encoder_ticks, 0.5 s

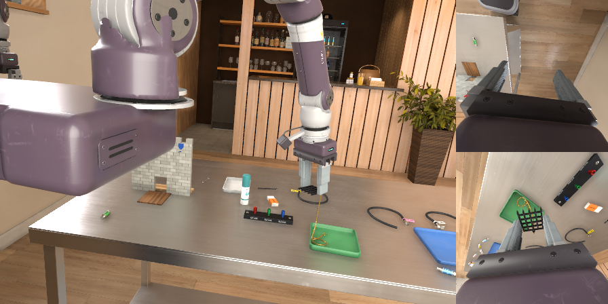R joints 27 54 20 77 -5 20 16, 493 -420 151, 13 -10 -99, 62 78 0, 45. L joints 35 23 16 110 0 30 -35, 354 394 293, 0 0 -100, 0 100 0, 94. Torso joints 913. Camera -355 -421 439, 93 25 -26, 28 -96 7
2359,2660,2273,2927,1988,2275,2230,45,2448,2310,2232,3303,2048,2394,1648,94,913

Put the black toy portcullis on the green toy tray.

2437,2817,2212,2760,2115,2350,1804,43,2448,2310,2232,3303,2047,2394,1649,94,913
